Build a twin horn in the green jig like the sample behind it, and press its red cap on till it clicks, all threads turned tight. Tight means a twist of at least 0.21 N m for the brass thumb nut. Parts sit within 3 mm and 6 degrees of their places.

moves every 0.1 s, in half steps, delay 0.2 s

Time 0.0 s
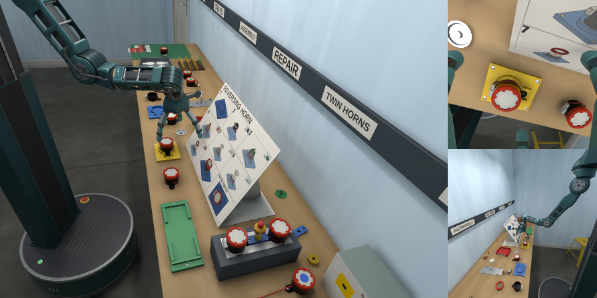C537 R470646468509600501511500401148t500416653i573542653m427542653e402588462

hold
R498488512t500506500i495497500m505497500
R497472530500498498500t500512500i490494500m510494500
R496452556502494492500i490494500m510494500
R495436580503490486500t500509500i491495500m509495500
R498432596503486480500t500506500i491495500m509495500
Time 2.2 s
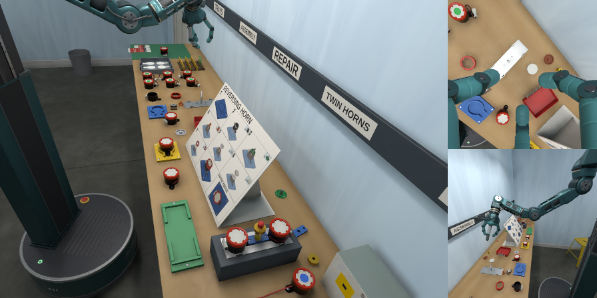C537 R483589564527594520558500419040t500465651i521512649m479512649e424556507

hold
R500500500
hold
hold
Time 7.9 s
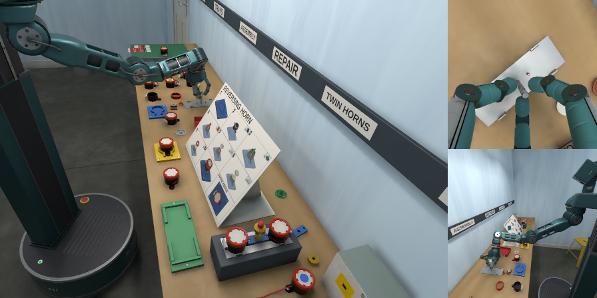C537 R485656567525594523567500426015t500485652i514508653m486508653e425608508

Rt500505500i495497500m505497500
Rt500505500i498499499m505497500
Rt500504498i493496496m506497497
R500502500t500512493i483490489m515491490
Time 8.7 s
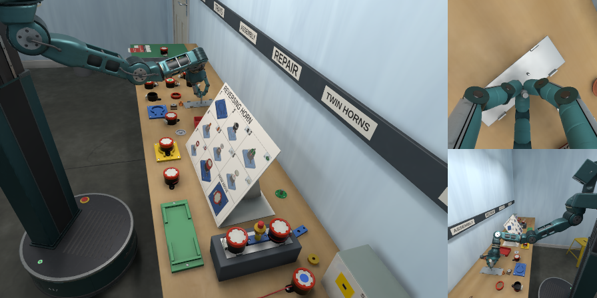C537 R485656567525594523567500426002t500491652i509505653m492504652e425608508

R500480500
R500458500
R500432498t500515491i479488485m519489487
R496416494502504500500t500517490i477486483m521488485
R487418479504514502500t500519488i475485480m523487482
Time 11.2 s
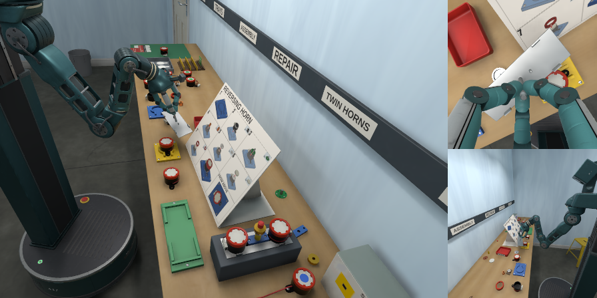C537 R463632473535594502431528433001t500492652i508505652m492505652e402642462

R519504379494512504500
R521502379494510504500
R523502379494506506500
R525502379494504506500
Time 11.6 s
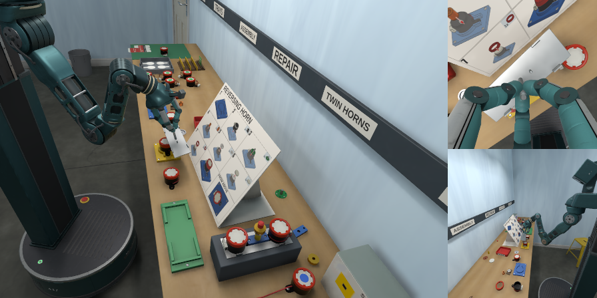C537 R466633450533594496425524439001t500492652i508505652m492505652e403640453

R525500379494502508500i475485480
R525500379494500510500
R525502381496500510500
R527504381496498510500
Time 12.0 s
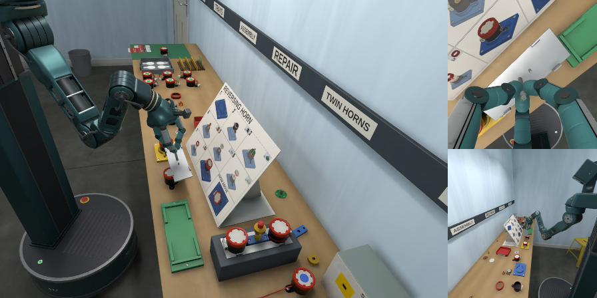C537 R472634420527596491421517441001t500492652i508505652m492505652e408631436

R527508381494496512500
R526512385494496512500
R526518391496496512500
R524526407496496510500
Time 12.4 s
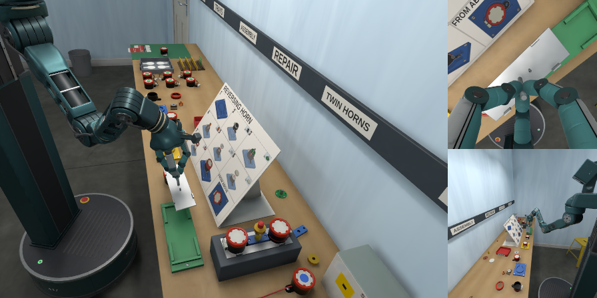C537 R478637393518598489421508439001t500492652i508505652m492505652e412617423

R519534427496494508500
R514538454498496506500
R507534480498498502500
R504522498
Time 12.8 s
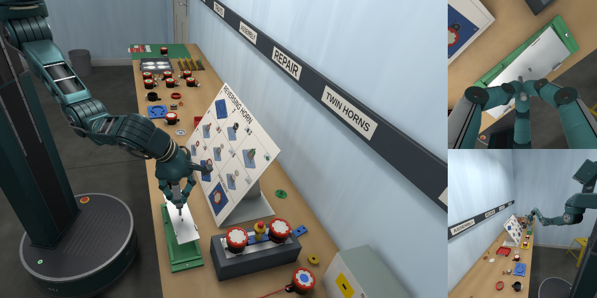C537 R482644374511599488423501436001t500492652i508505652m492505652e416601414

hold
hold
hold
hold
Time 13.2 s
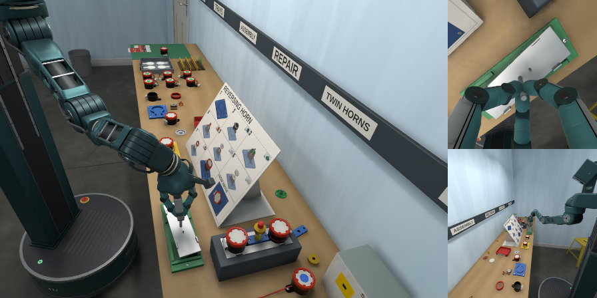C537 R483648373511599487423500436001t500492652i508505652m492505652e416601414

Ri475484481
Ri475484481
Ri475484480m525485480
Ri475484480
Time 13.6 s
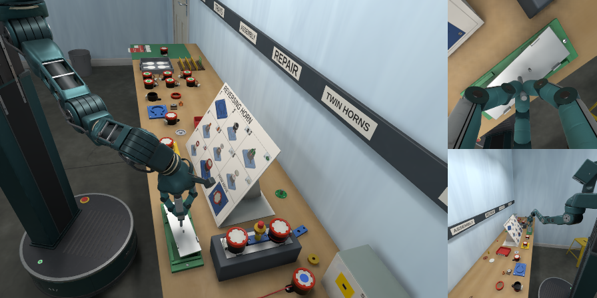C537 R483648373511599487423500436001t500492652i508505652m492505652e416601414

Ri475484480
Ri475484480
Ri475484480m525485480
R498498502500502500500i475484480m525485480
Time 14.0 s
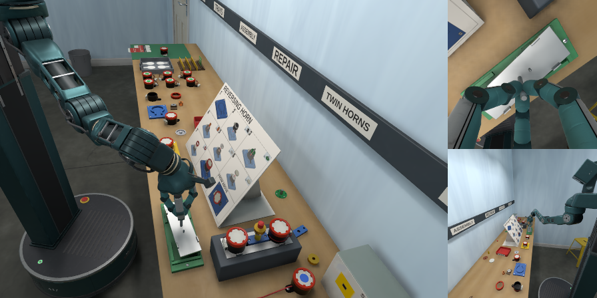C537 R483648373511599487423500436001t500492652i508505652m492505652e416601414

R498504502498510500500i475484480m525485480
R496508504498514500500i475484480m525485480
R496510506498514500500i475484480m525485480
R496506504498510500500i476484480m525485480
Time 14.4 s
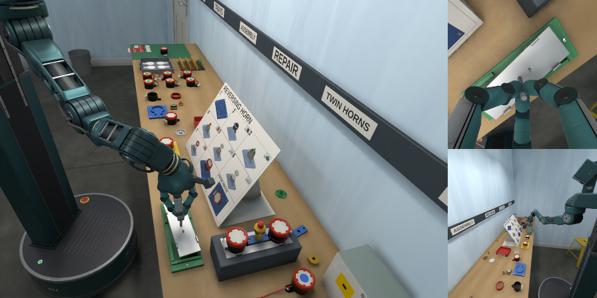C537 R482649373510599486421500439001t500492652i508505652m492505652e415604416

Ri476484480m525485480
Ri476484480m525485480
Ri476484481m525485480
Ri476484481m525485480
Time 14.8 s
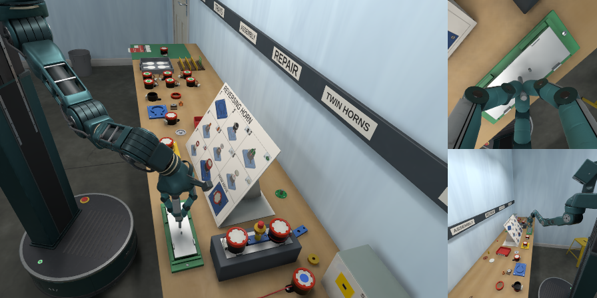C537 R482651374509598485417499444001t500492652i508505652m492505652e415607417

Ri476484481m525485480
Ri476484481m525485480
R500498500i476484481m525485480
R500502500498502502500i476484481m525485480
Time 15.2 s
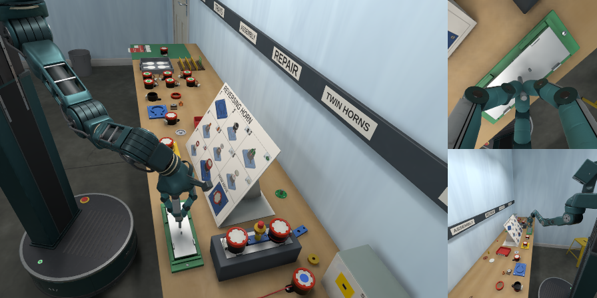C537 R482651374509598485417499444001t500492652i508505652m492505652e415607417

R500506500i476484481m525485480
R500508502i476484481m525485480
R498506500i476484481m525485480
R498504500i476484481m525485480
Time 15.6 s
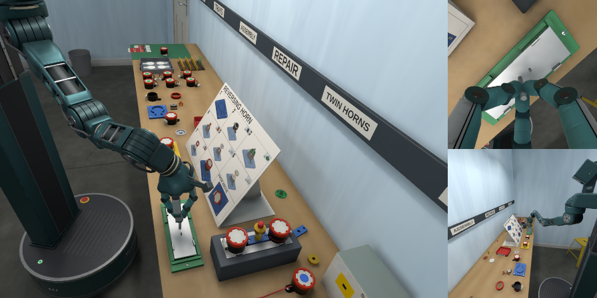C537 R482652373508598484417498445001t500492652i508505652m492505652e415607417

R500504500i476484481m525485480
R500504500i476484481m525485480
R500504502i476484481m525485480
R500504502i476484481m525485480
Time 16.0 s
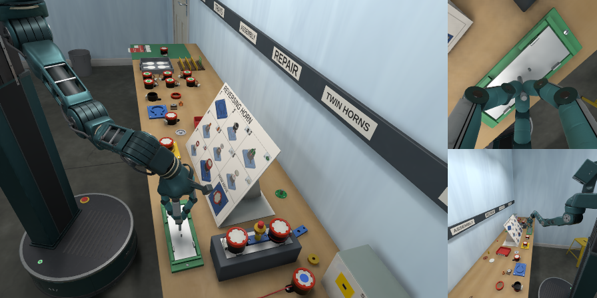C537 R482654373508598484417498445001t500492652i508505652m492505652e415607417

Ri476484481m525485480
Ri476484481m525485480
Ri476484481m525485480
Ri476484481m525485480
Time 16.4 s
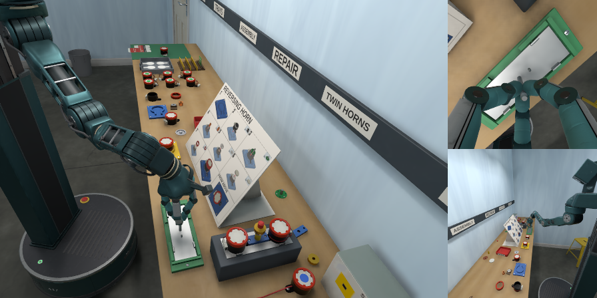C537 R482654373509598484417498445001t500492652i508505652m492504652e415608418

R498506500t500517490i479486485m521487484
R498504500t500507496i491494494m510494494
Rt500499500i500500501m499500500
R500502500t500499500i501500500
R500500502t500499500i501501500m499501500
R500492502t500498500i501501499m498501500
R500480502t500496500i504502499m496502500
R495470516500502494500t500489500i509505499m491505500
R487468536498504488500t500485500i514508499m487507500
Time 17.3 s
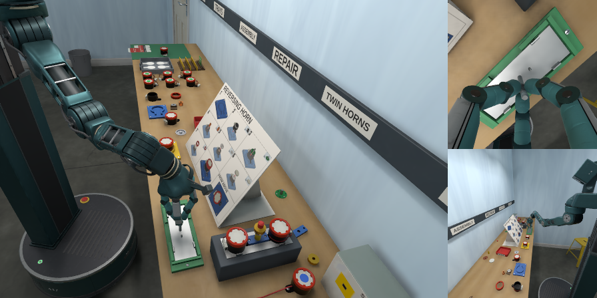C537 R482653374508598484417498445007t500488652i511506653m490506652e415607417

R480470557499508484500t500482500i517510499m484509500
R475470575499510480500t500482500i518510499m483510500
R473476589499510480500t500481500i516509500m483510500
R470486601501510482500t500486500i511506500m487508500
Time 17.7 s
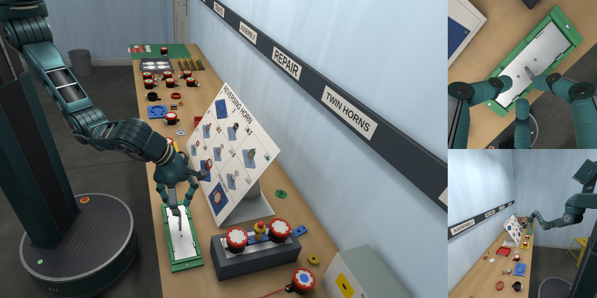C537 R479647381515597483415504447034t500474652i523513652m479512652e411618422

R470500609503510486500i506503501
R474518611502510492500
R478532605502508498500
R480538593
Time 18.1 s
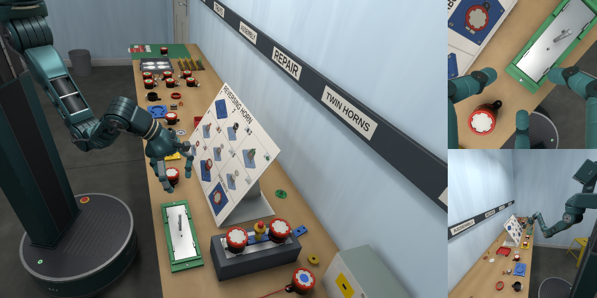C537 R472644405528594481412517455072t500455652i539522652m462522652e400638440

R485536575
R490528552
R493516530
R498508512500500500500
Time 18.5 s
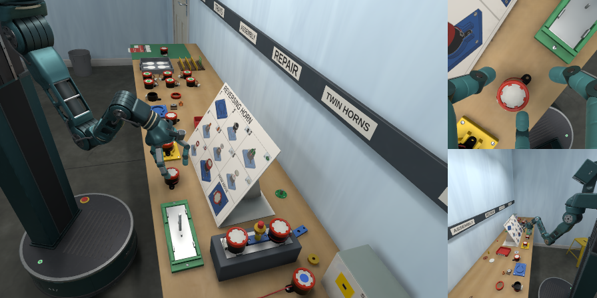C537 R469652424528594480411517457074t500455652i539523653m461522652e394645451

R500502502
hold
hold
hold
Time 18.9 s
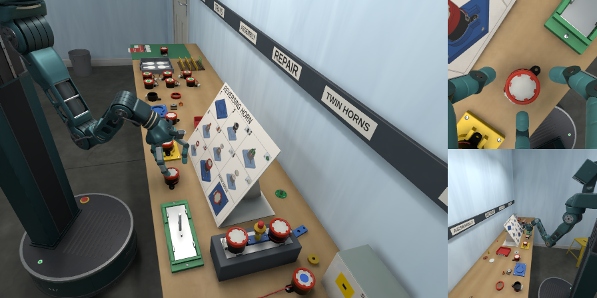C537 R468653426528594480411517457074t500455652i539523653m461522652e393646452

hold
hold
R500502498
hold
R500500500
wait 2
R498504502500490500500
R498512502500480500500
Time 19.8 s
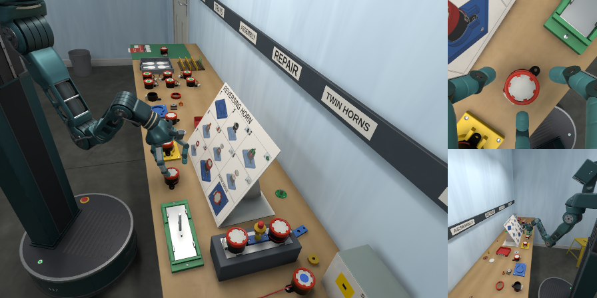C537 R468653426528594480411517457074t500455652i539523653m461522652e393646452

R498526502500480500500
R498538502500488500500
R498540500
R500536500
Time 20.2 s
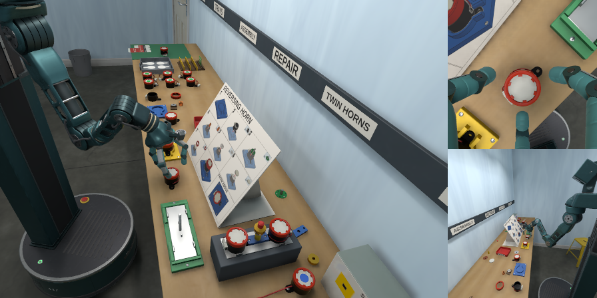C537 R468657426530594483417517447074t500455652i539523653m461522652e390647452

R500522502
hold
R500500500
hold
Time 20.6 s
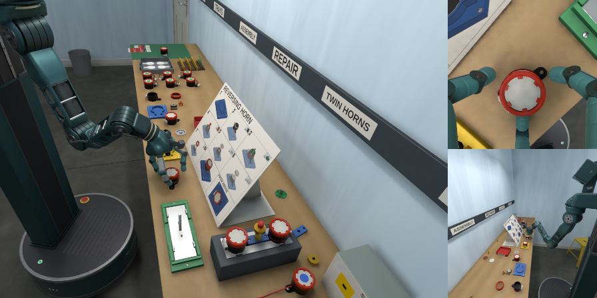C537 R468663427530594484417517446074t500455652i539523653m461522652e387648454

Rt500502500i498499500m502499500
Rt500505500i495497500m504498500
R500500500
Rt500505500i495497500m504498500
Rt500505500i495497500m504498500
Rt500505500i495497500m504498500
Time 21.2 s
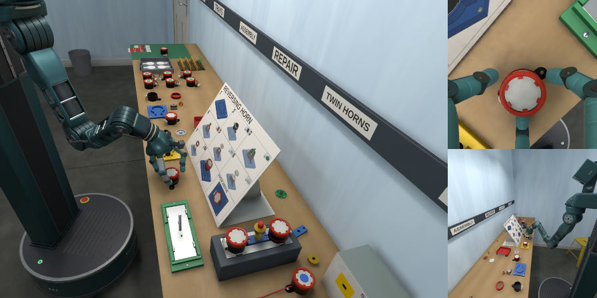C537 R468663426530594484417517446065t500459652i535520653m465520652e387648454

Rt500505500i495497500m504498500
Rt500505500i495497500m504498500
Rt500505500i495497500m504498500
Rt500500501i499499500m504498500
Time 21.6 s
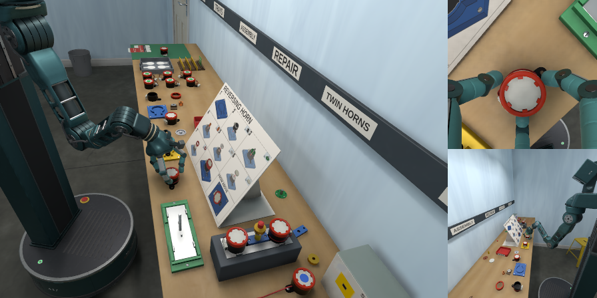C537 R468663426530594484417517446054t500465652i530517653m468518652e387648454

Rt500503499i495497498m503498499
Rt500509497i488493495m511494496
Rt500515494i481489492m517490493
Rt500516494i480488491m519489492
hold
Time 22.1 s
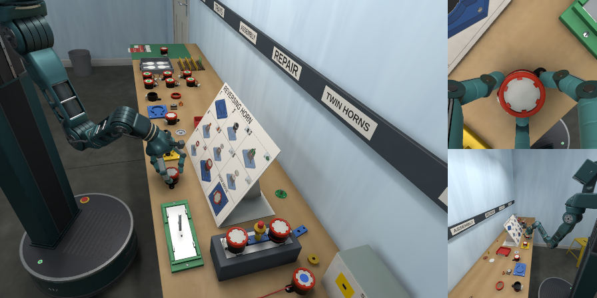C537 R468663426530594484417517446050t500467652i528516652m470517652e387648454

hold
Ri481489492
R500486498
R500468498
R503448486
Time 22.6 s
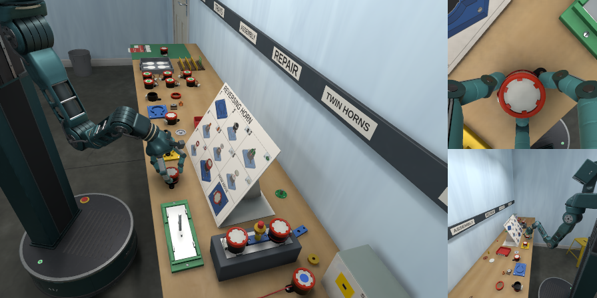C537 R468663426530594484417517446048t500468652i527516652m471517652e387648454

R507434472500498500500
R512426454500496500500
R514428439500496500500
R519448427498494502500
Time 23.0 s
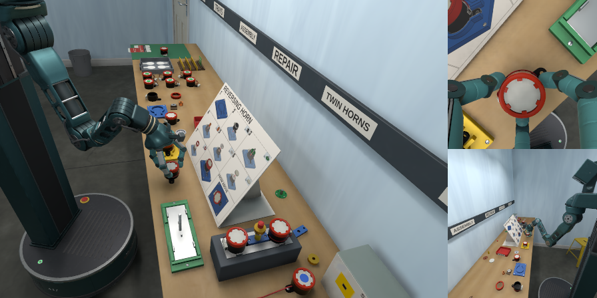C537 R469651422530594484418517445048t500468652i527516652m471517652e396642446

R521474421498492502500
R521504411500490500500
R524526401500490498500
R521538411500490498500
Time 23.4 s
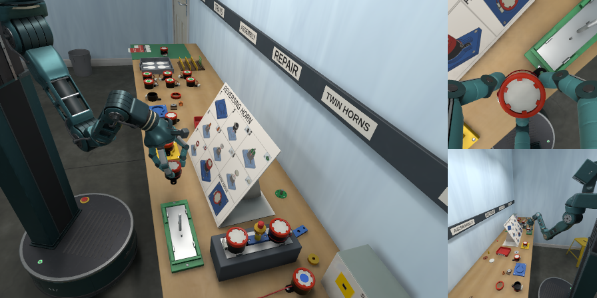C537 R473642406530594485421516441048t500468652i527516652m471517652e403633434

R517544429500492500500
R510542458500496500500
R505536484
R502522496
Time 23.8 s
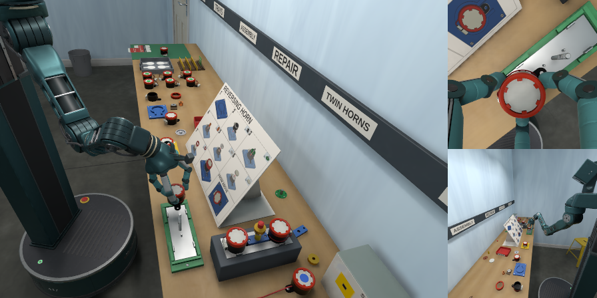C537 R477649389531594488425517436048t500468652i527516652m471517652e403628426

hold
hold
hold
R500502502
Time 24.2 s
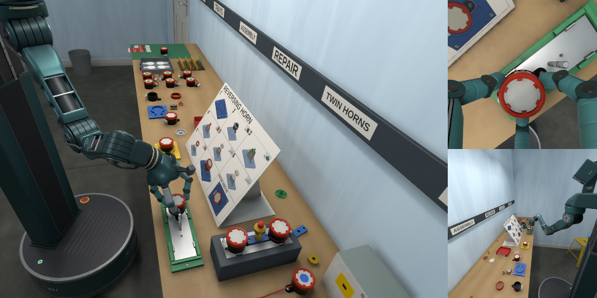C537 R477655387532594488425517436048t500468652i527516652m471517652e403628426

R500504500502498504500
R500506500504498506500
R500508500
R500512500
R500512500
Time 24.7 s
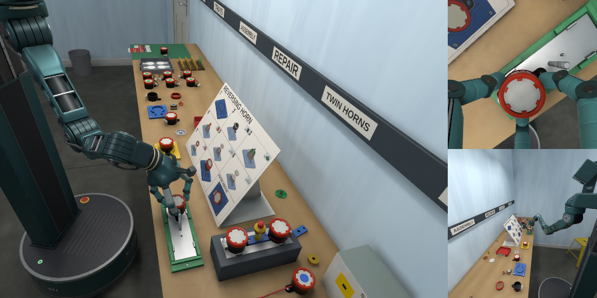C537 R477655387529595489425516436048t500468652i527516652m471517652e403627425

R498510500
R498508500
R500508500
R500508500
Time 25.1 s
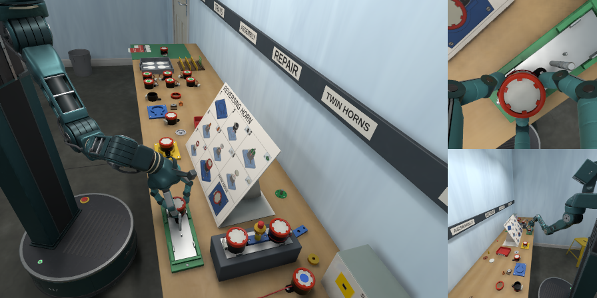C537 R477658387529595490425516436048t500468652i527516652m471517652e403628426

R500508500
R500508500
R500508500
R500508500
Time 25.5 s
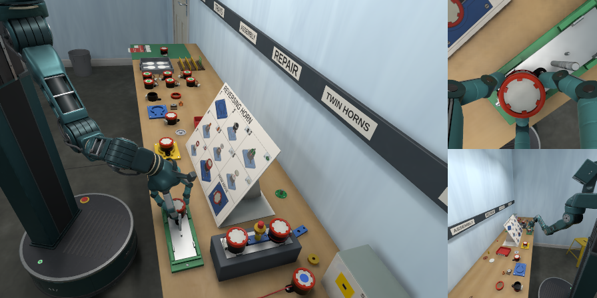C537 R477660387529595490425516436048t500468652i527516652m471517652e403628426

hold
R500508500
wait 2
Rt500508498i489494497m511494497
R500506500t500501500i499499500m501499500
Rt500499500i501500500m499500500
R500502500t500499500i501501500m499501500
R500484500t500498500i501501500m498501500
R500464500t500498500i502501500m498501500
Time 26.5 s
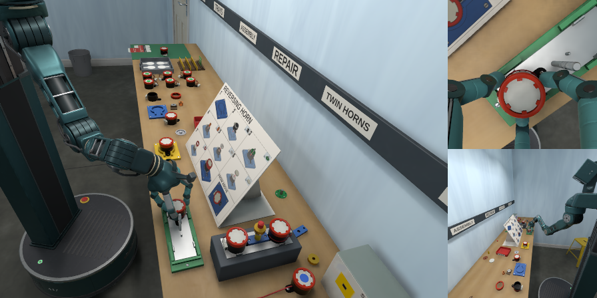C537 R477660387530595489425516436051t500467652i528516652m470517652e403628426

R500452504t500492500i508505500m493504500
R497454514t500490500i509505500m491505500
R494464544496496502500i508505500m494504500
R489476576492494502500
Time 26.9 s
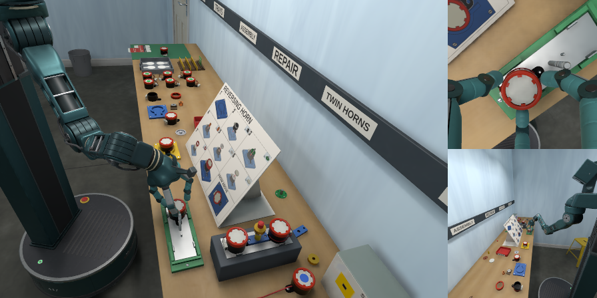C537 R477654387529595489425516436057t500463652i531518652m467519652e404627425

R484490599492494500500
R482500607494494498500
R485504587498494500500
R490506556
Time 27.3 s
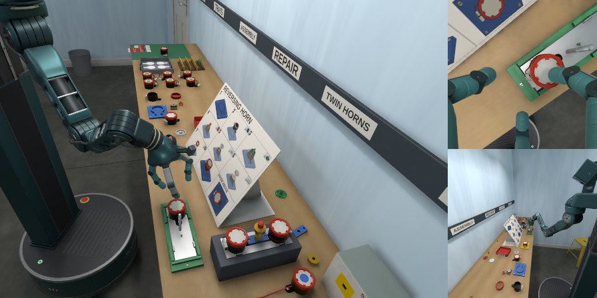C537 R475648405530594486428513432073t500455652i539522652m461522652e402635437

R497506526500500500500
hold
R500500500
hold
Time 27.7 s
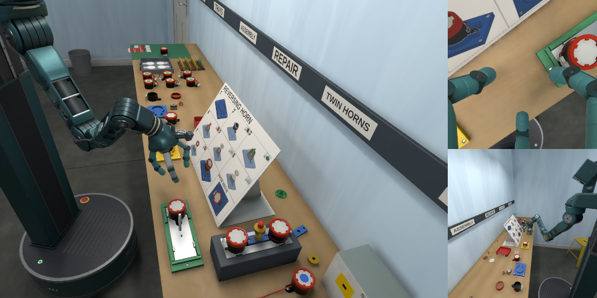C537 R473649415530594485429512431073t500455652i539522652m461522652e400638441

hold
R500494500
R500484500e500484498
R500472500e500470500
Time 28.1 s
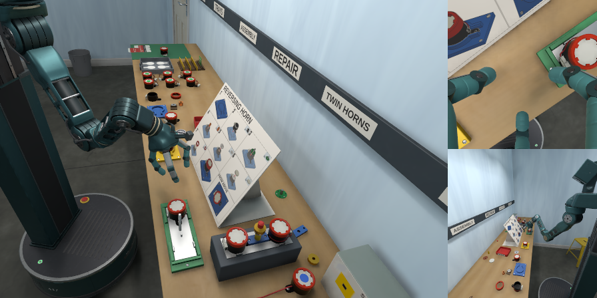C537 R473649415530594485429512431073t500455652i539522652m461522652e400638441

R500462500e500460500
R500454500e502456498
R500448500e504454496
R500454500e502458498
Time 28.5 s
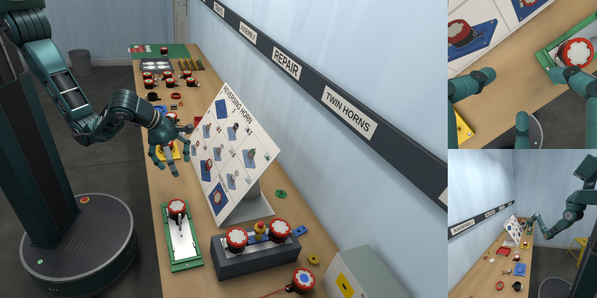C537 R473642415530594485429512431073t500455652i539522652m461522652e400633441

R500460500e500460500
R500460500e500460500
R500462500e500460500
R500460500e500460500
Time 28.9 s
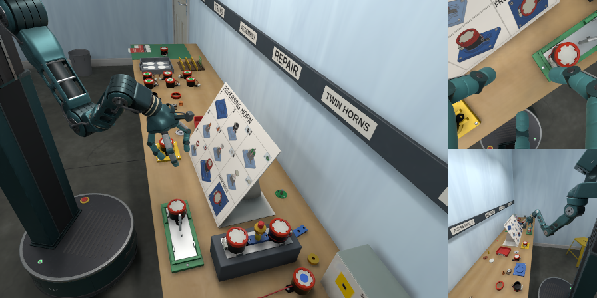C537 R473631415530594485429512431073t500455652i539522652m461522652e401621440

R500458500e500458500
R500458500e500458500
R500458502e500458500
R500458502e500458500
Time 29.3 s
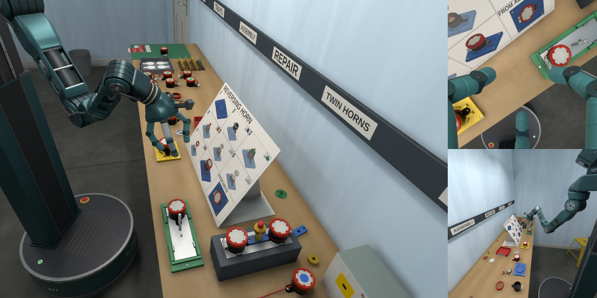C537 R473623415530594485429512431073t500455652i539522652m461522652e401614440

R500460500e500458500
R500460500e500458500
R500460500e500458500
R500460500e500458500
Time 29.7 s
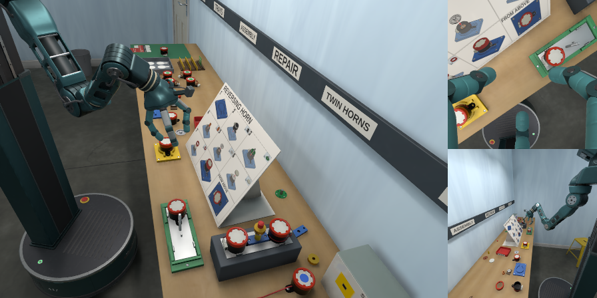C537 R473613415530594485429512431073t500455652i539522652m461522652e401603440

R500460500e500458500
R500462500e498460500
R500470500e496464502
R498482500e496476502
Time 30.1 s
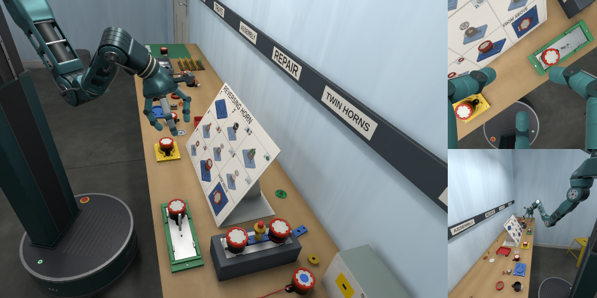C537 R473605415530594485429512431073t500455652i539522652m461522652e401596441

hold
R500500500
hold
hold
